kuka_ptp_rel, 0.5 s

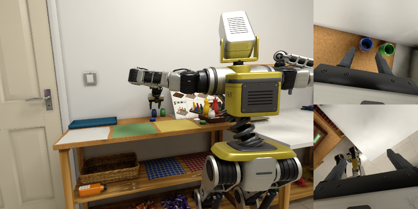R joints 101 94 -72 131 -70 112 -124, 260 -360 192, 0 0 -100, -26 -97 0, 110. L joints 105 58 -114 90 -107 56 -130, 582 368 86, 52 11 -85, 20 -98 0, 55. Torso joints 348. Base. Camera -730 395 301, 99 -3 -15, -4 -100 -4

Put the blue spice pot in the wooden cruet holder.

R: PTP_REL {A1 -0.03, A2 -0.07, A3 -0.03, A4 -0.06, A5 -0.04, A6 -0.01, A7 -0.01}
L: PTP_REL {A1 -1.33, A2 -1.36, A3 0.09, A4 -2.49, A5 0.39, A6 -1.24, A7 -0.77}
